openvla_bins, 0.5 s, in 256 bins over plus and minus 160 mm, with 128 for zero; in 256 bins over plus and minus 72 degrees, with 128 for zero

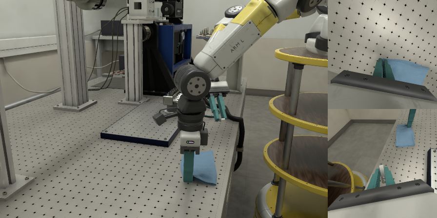R 211 30 1101, 15 89 -44, -97 6 -22, 17. L 65 180 793, -1 94 35, 6 -35 93, 6. Camera 395, 1 -96 -29

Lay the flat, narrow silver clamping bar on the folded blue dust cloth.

128 128 128 128 128 128 0 131 70 155 108 127 129 1
